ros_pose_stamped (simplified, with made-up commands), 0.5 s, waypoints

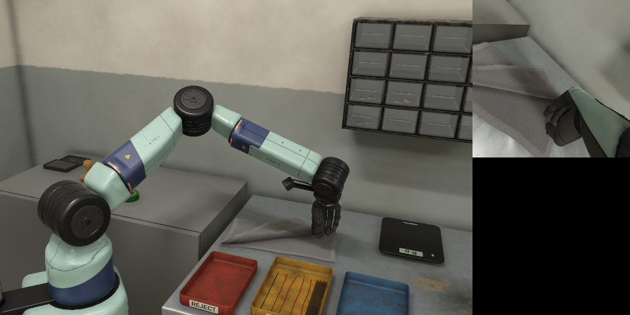R 644 -36 15, -2 -3 -100, 59 81 -4, 6, tips 12 35 122, 25 57 127, 3 55 126, -13 56 122, -28 57 109. Camera -25 -921 624, 40 85 -34, 91 -42 2
pose: {position: {x: 0.6437, y: -0.0360, z: 0.0145}, orientation: {x: -0.309, y: -0.951, z: 0.017, w: 0.007}}
gripper: {position: 0.0060}
thumb: {thumb_x: 0.0116, thumb_y: 0.0352, thumb_z: 0.1216}
index: {index_x: 0.0249, index_y: 0.0574, index_z: 0.1273}
middle: {middle_x: 0.0026, middle_y: 0.0551, middle_z: 0.1258}
ring: {ring_x: -0.0128, ring_y: 0.0559, ring_z: 0.1217}
little: {little_x: -0.0282, little_y: 0.0571, little_z: 0.1092}

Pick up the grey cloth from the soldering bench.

pose: {position: {x: 0.6606, y: 0.0915, z: 0.0204}, orientation: {x: -0.033, y: -0.999, z: 0.024, w: 0.000}}
gripper: {position: 0.0320}
thumb: {thumb_x: 0.0132, thumb_y: 0.0225, thumb_z: 0.1232}
index: {index_x: 0.0219, index_y: 0.0703, index_z: 0.1265}
middle: {middle_x: 0.0035, middle_y: 0.0694, middle_z: 0.1259}
ring: {ring_x: -0.0125, ring_y: 0.0699, ring_z: 0.1217}
little: {little_x: -0.0273, little_y: 0.0722, little_z: 0.1093}
